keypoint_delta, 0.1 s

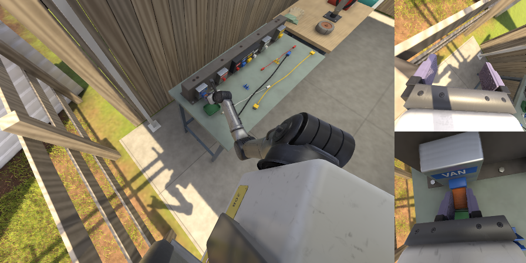R 73 774 562, -48 71 52, 74 0 67, 27. L -311 635 -397, -69 63 35, 13 -36 92, 89. Base. Head -57 69. Camera 839, 0 93 36, 100 0 0

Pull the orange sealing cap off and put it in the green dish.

R501500501520500519481499483 L502503499499496505499502498 B500500500 E501500
